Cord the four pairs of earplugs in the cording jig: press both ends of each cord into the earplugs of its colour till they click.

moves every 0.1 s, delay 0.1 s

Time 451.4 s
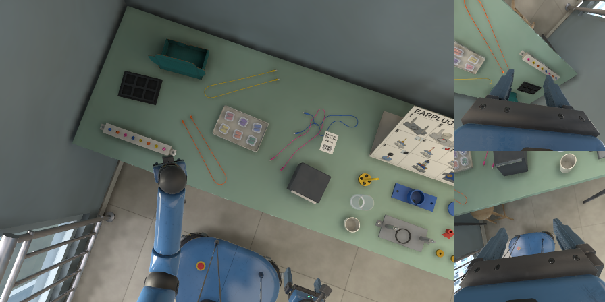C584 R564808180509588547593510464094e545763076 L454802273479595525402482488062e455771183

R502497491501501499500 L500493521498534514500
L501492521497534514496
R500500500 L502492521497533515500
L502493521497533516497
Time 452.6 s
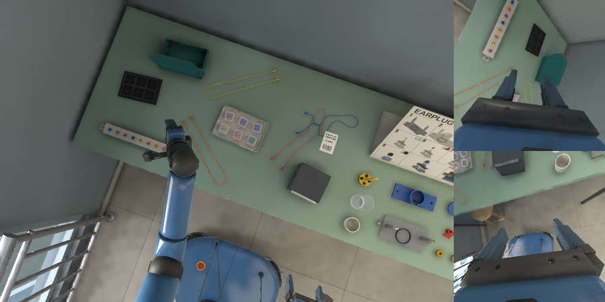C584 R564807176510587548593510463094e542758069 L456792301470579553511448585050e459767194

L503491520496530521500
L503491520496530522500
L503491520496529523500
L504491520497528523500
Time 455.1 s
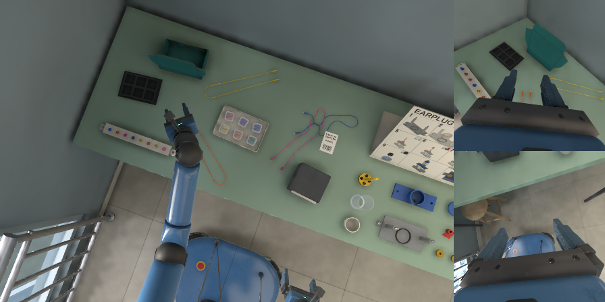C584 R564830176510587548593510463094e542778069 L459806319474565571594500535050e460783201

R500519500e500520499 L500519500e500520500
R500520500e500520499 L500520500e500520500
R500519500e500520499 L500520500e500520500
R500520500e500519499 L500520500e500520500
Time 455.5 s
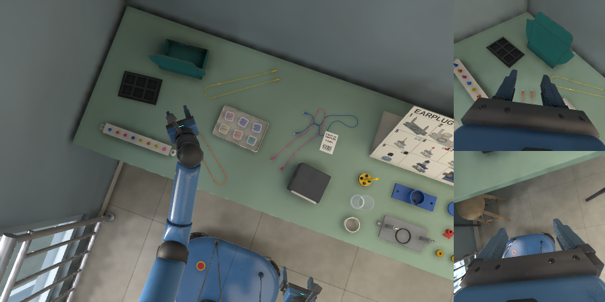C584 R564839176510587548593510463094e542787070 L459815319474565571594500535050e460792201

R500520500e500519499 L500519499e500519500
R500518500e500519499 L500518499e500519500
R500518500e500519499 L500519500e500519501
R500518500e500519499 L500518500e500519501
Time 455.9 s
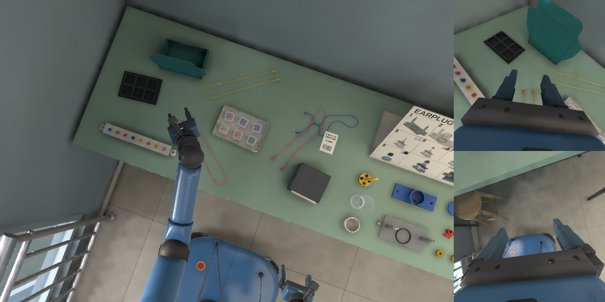C584 R564847176510587548593510463094e542796070 L459823319474565571594500535050e460801201

R500518500e500519499 L500518500e500519501
R500518500e500519499 L500518500e500519501
R500520500e500519499 L500519500e500519501
R500519500e500519499 L500519500e500519501
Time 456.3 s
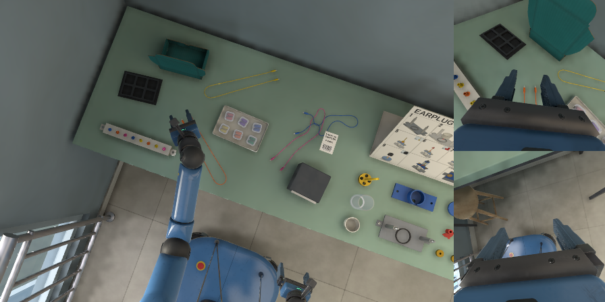C584 R564856176510587548593510463094e542804070 L459832319474565571594500535050e460809201

R500519500e500519499 L500519500e500519501
R500519500e500519499 L500519500e500519501
R500518500e500519499 L500517500e500519501
R500514500e500519499 L500514499e500519501
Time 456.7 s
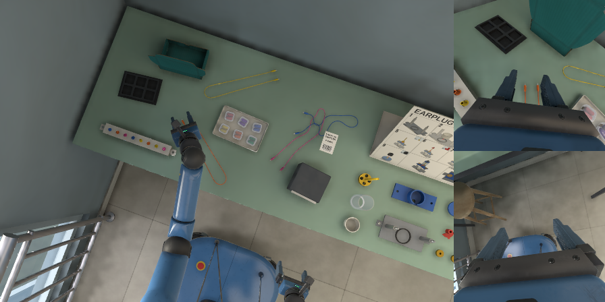C584 R564864176510587548593510463094e542813070 L459840319474565571594500535050e460818201

R500510500e500516499 L500510499e500516502
R500505500e500509499 L500505500e500509501
R500501500
hold
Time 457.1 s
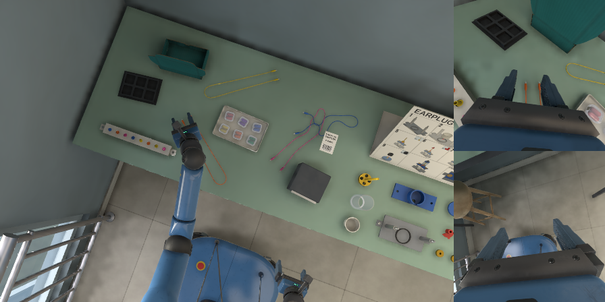C584 R564868176510587548593510463094e542819070 L459844319474565571594500535050e460824201

hold
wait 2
L500504500499500500494
L500508500499501500481
L499512500500502500500
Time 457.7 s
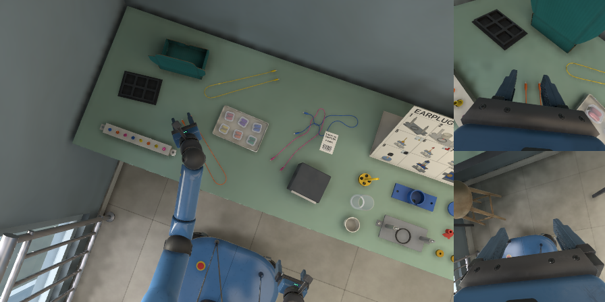C584 R564868176510587548593510463094e542819070 L459845319474566571594500535050e460824201

L499516499500502500485
L500517499
L500516499500501499500
L500513499
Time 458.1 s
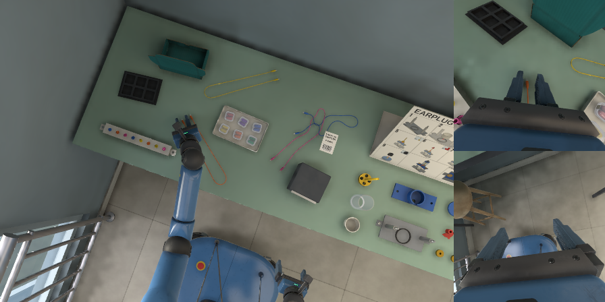C584 R564868176510587548593510463094e542819070 L459851319475566571595500532026e459825200

L499510500
L500506500
L500504500
hold
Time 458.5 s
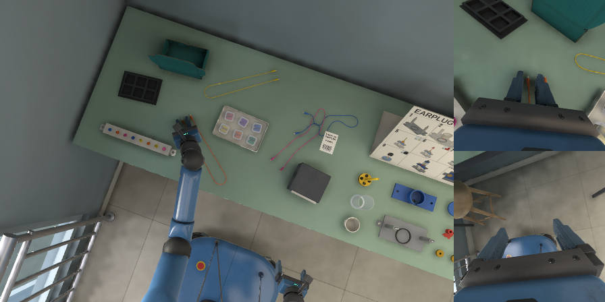C584 R564868176510587548593510463094e542819070 L459855319476566572595500532026e459826199

hold
L500504500499500500473
hold
hold
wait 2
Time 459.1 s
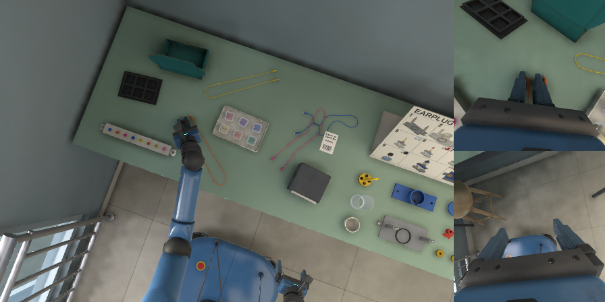C584 R564868176510587548593510463094e542819070 L459855319476566572595500532011e459826199

hold
hold
hold
L499501501
L499496500500500499500
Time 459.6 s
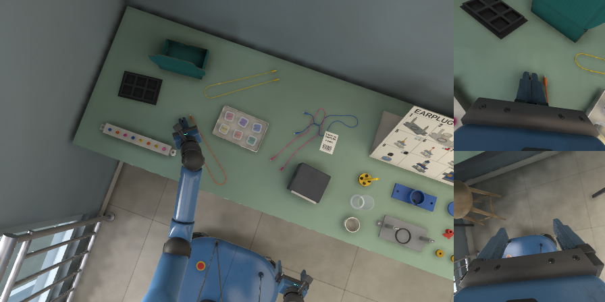C584 R564868176510587548593510463094e542819070 L459855319476566572595500532004e459826199

L497487500501497496500
L495478499502493492500
L492473496503488485500
L490473494504483479500
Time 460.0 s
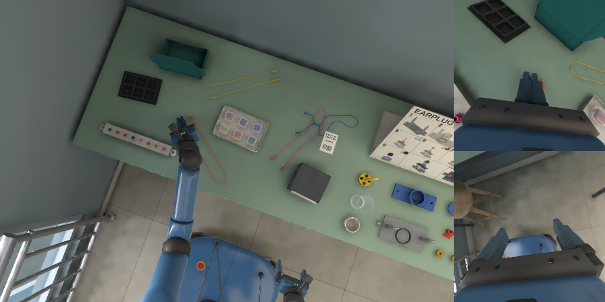C584 R564868176510587548593510463094e542819070 L457848319477567571592490539004e459825199

L487477493505480475500
L486482492505478473500
L486488491504478472500
L485492491504478472500
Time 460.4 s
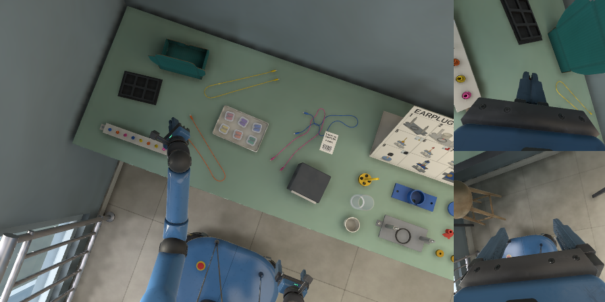C584 R564868176510587548593510463094e542819070 L452839315482570570565455562004e456825200

L485495490503477472500
L486497489502477472500
L485499489502477472500
L485500489502477473500
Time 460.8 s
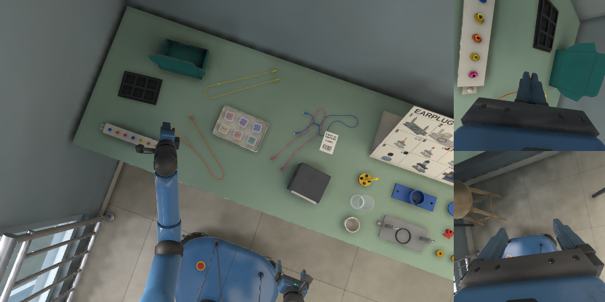C584 R564868176510587548593510463094e542819070 L445837311489573567516434574004e452826198

L486500488501477473500
L486500487500476473500
L485501487500476473500
L486501488500476473500
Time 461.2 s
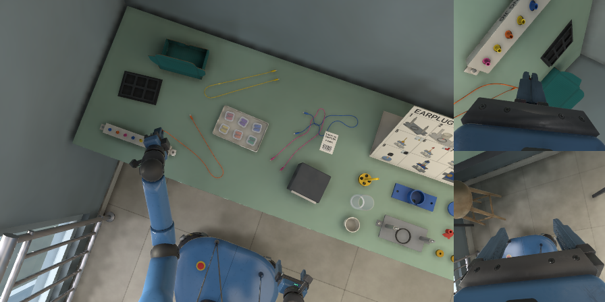C584 R564868176510587548593510463094e542819070 L439837305496575566462438569004e449827195

L486501487499476473500
L486500487499476473500
L486500487499477473500
L486501487498477473500
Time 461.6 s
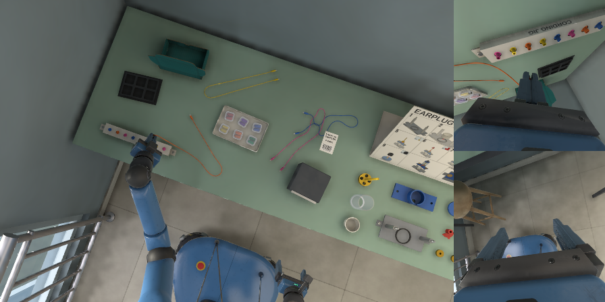C584 R564868176510587548593510463094e542819070 L432837300504576565419464547004e445829192

L488504489497479476500
L490507491498483481500
L493510494499489487500
L497512496499493493500
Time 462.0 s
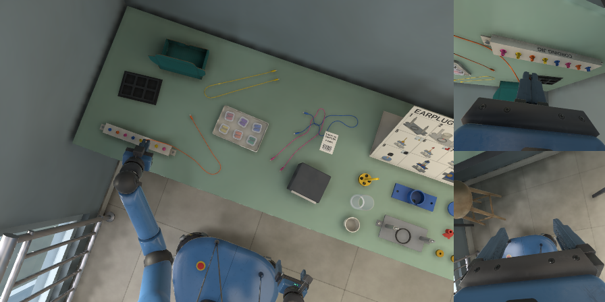C584 R564868176510587548593510463094e542819070 L427840295511576564402496521004e442830189

L499511498499497497500
L500508499500499499500
hold
hold
